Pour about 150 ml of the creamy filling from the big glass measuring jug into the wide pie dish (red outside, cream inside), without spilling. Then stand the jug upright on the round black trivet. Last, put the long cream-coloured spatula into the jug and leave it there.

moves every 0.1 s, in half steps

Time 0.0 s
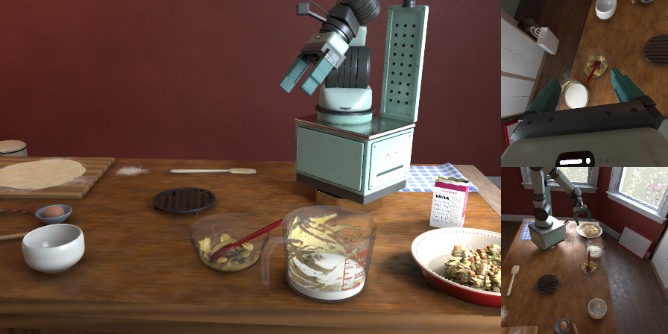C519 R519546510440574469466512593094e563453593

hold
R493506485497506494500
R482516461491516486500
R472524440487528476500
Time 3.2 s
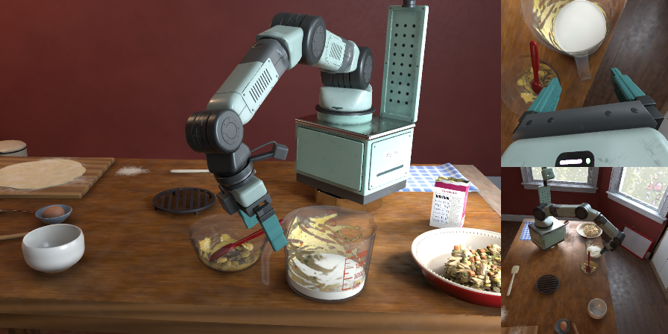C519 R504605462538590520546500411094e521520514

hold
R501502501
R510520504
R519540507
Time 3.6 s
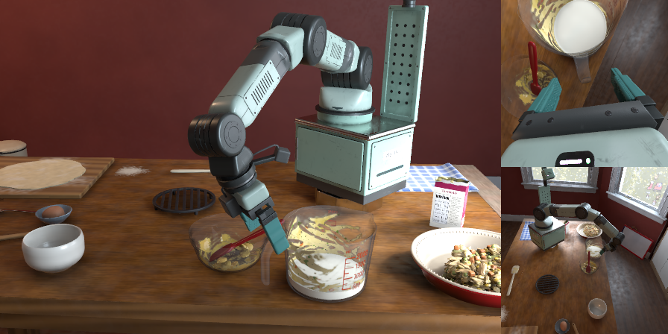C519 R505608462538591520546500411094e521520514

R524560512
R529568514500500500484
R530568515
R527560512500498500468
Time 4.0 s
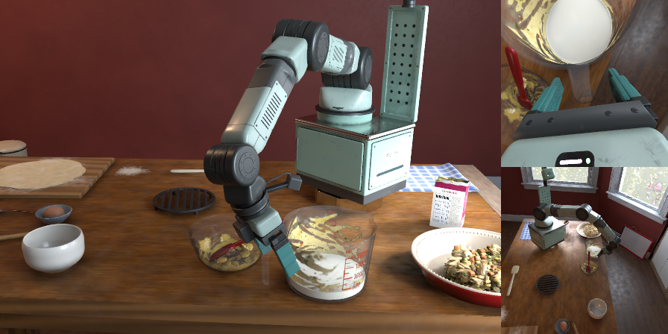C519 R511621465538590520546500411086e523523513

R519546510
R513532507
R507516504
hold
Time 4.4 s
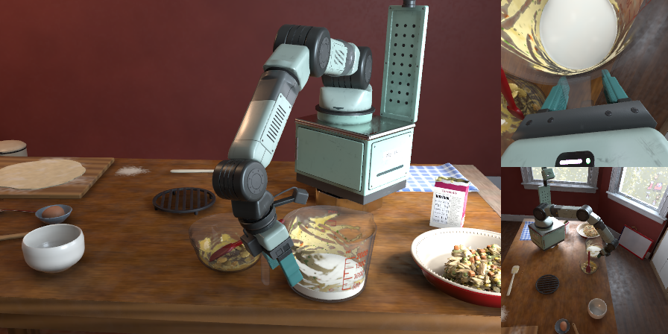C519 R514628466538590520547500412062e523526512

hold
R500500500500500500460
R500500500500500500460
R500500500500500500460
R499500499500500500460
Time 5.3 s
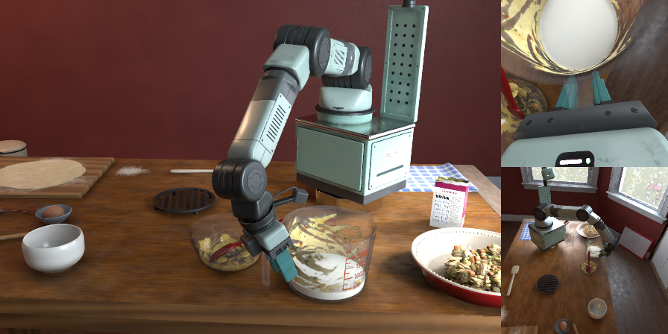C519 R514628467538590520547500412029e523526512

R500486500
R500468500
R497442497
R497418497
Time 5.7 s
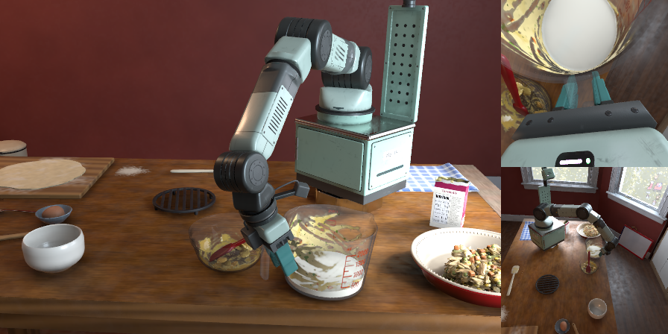C519 R514625467536591520547500412029e525520512

R508396500
R514382500505504489500e510448518
R527396498504508490500
R548418499503510491500
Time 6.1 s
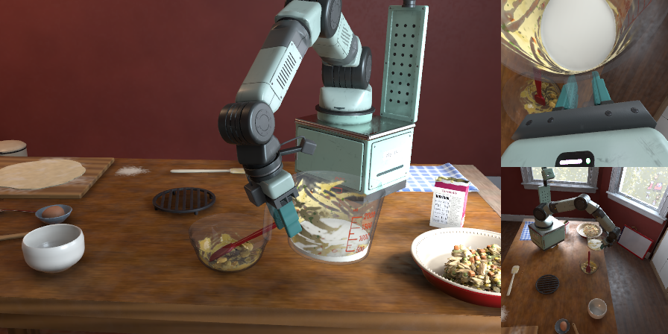C519 R515604466534592517545500411029e530505517

R568440501501512499500
R582448498497516506500
R586458500497516511500
R586462500496516516500
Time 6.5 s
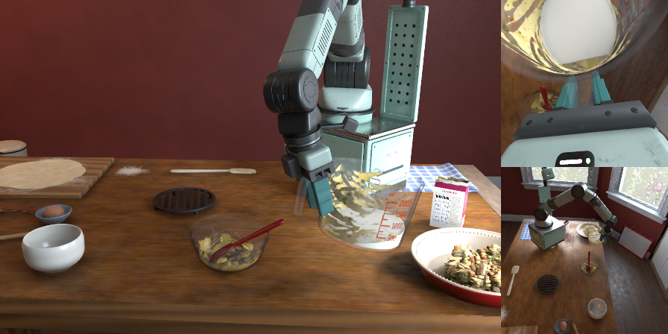C519 R532593466525597508533499406029e544489522

R584466503495514517500
R576468504495512517500
R571466504499510516500
R561464503499508516500
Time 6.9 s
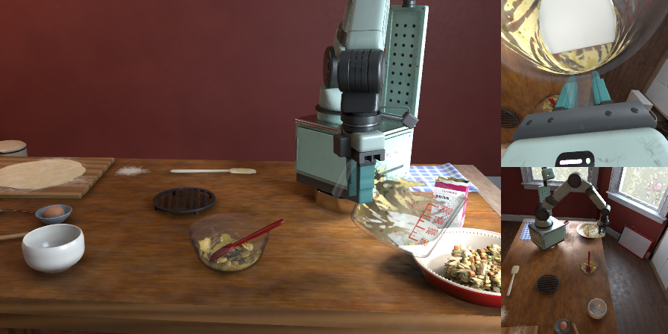C519 R549588466503600500523499403029e564479528

R547462503496504521500
R538462506493502524500
R531464508496500521500
R531466505496500518500
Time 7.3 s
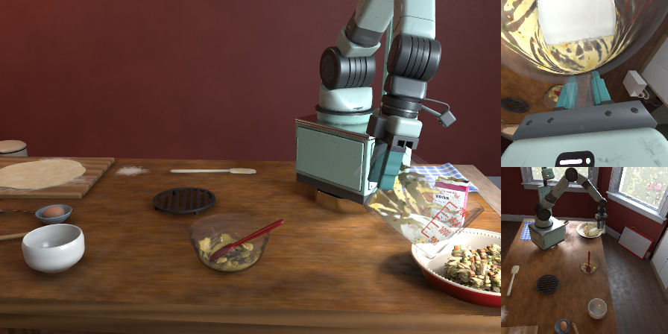C519 R557582467479598495520499402029e581476535

R527472507497500514500
R520478505497500509500
R511486503500498500500
hold
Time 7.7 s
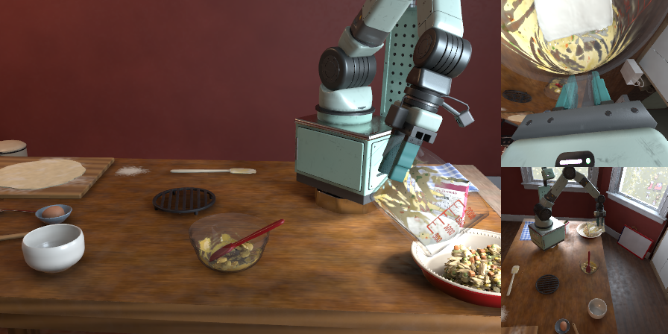C519 R561579468467594492521499402029e589476538

hold
hold
hold
hold
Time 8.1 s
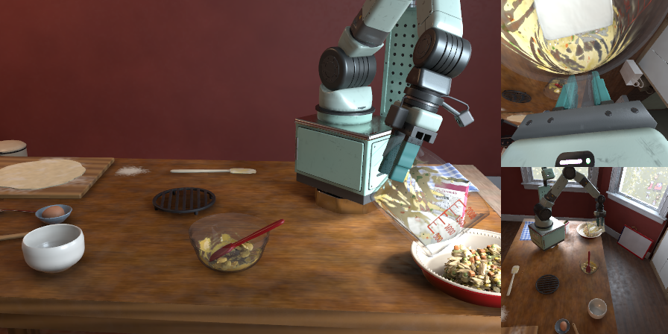C519 R561579468468594492521499402029e588476538

hold
hold
hold
hold
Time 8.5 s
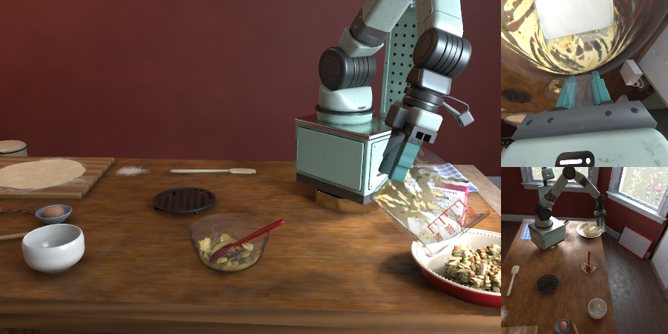C519 R561579468468594492521499402029e588476538

hold
hold
hold
hold
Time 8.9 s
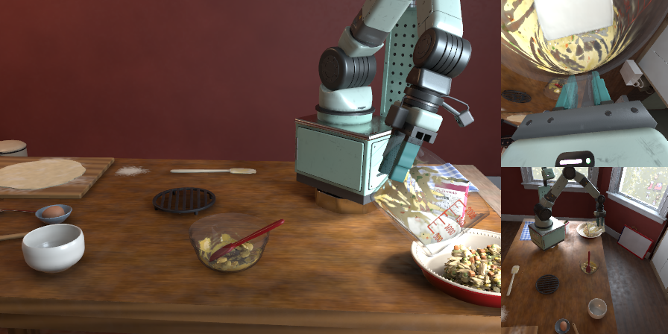C519 R561579468468594492521499402029e588476538

hold
hold
hold
hold
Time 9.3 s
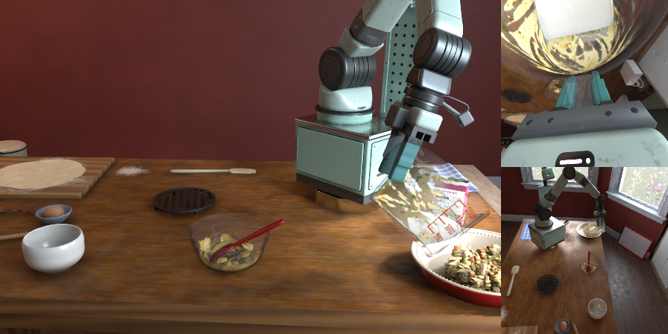C519 R561579468468594492521499402029e588476538

hold
hold
hold
hold
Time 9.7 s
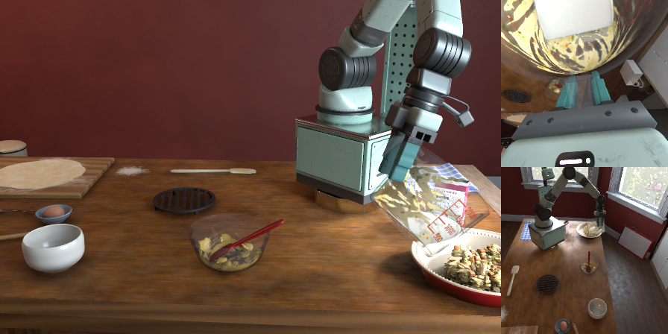C519 R561579468468594492521499402029e588476538

hold
hold
R511488503500500500500e519502507
R520484505499500504500e533504512
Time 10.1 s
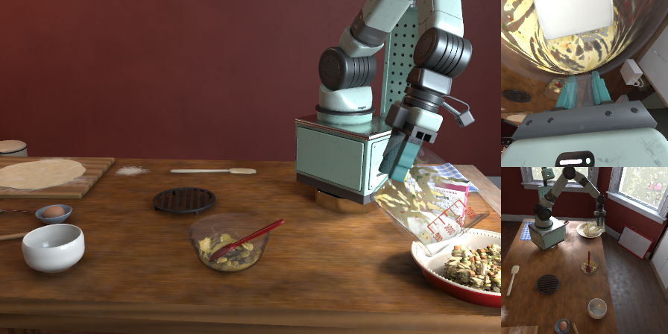C519 R561578468466594492521499402029e591476539

R527484507499500507500e529502514
R526484508497500509500e524502512
R527484507499498507500e524502512
R524484507500498506500e520502511
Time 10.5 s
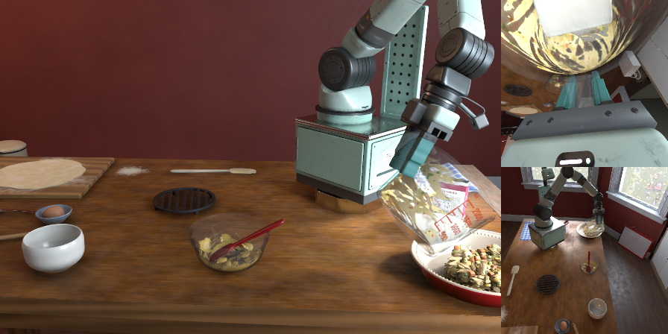C519 R567576469457590490521499402029e600478542

R521486507500500506500e519504510
R520488505497500506500e523506511
R517486502497498506500e519504510
R518486504497498506500e516504510
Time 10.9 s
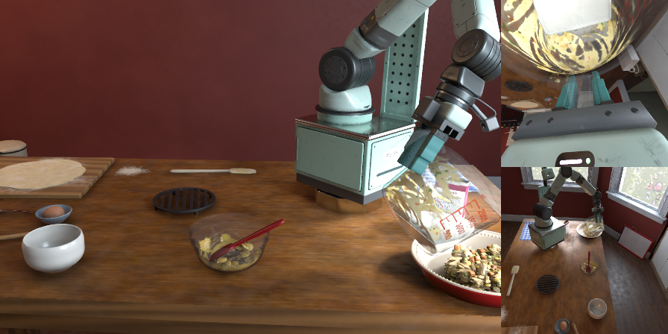C519 R570575470450586488522499402029e606480545

R517486505500500506500e514504508
R516486504500500506500e514506508
R514484503499500507500e514504508
R517486505496500507500e516504510
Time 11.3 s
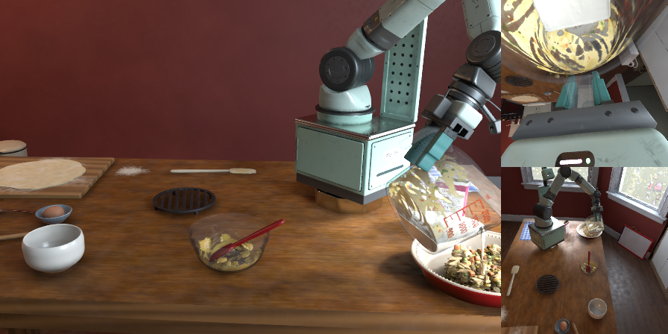C519 R573574470443581487522499402029e611482547

R517486505497500509500e516506510
R516486504499500507500e513504507
R511488503e504500504
Re497496500
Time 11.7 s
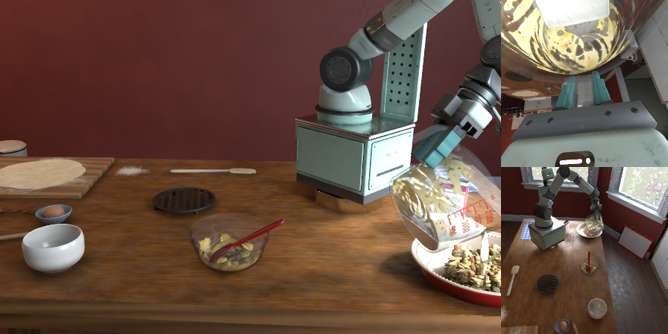C519 R576572471438577486522499402029e615484549

Re494496497
Re496496499
R501492501500500500500e496496499
Re496496499
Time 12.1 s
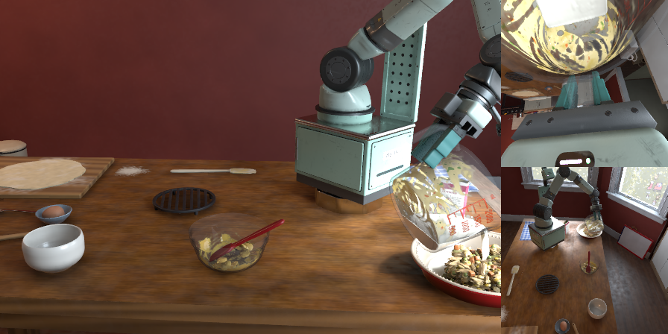C519 R576572471438577486522499402029e615484549

hold
hold
hold
hold
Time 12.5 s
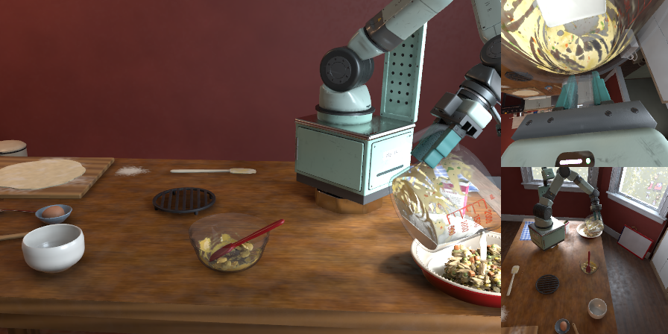C519 R576572471437577486522499402029e615484549

hold
hold
hold
hold
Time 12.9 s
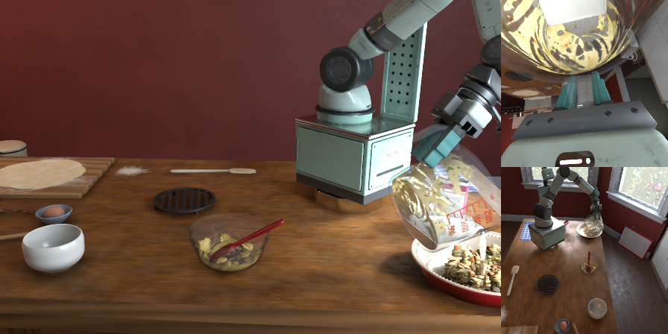C519 R576572471437577486522499402029e615484549

hold
hold
hold
hold
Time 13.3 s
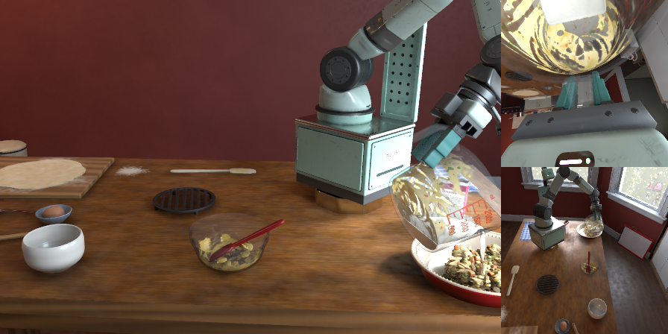C519 R576572471437577486522499402029e615484549

hold
hold
hold
hold
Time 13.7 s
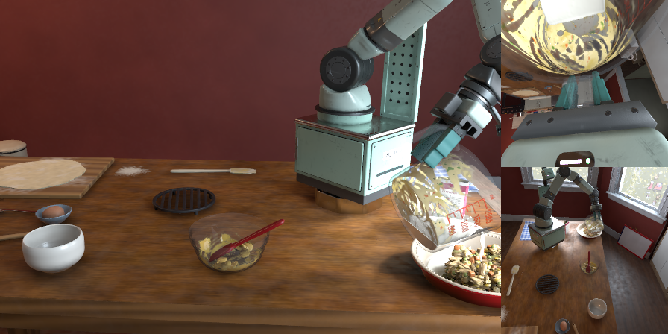C519 R576572471437577486522499402029e615484549

hold
hold
hold
hold
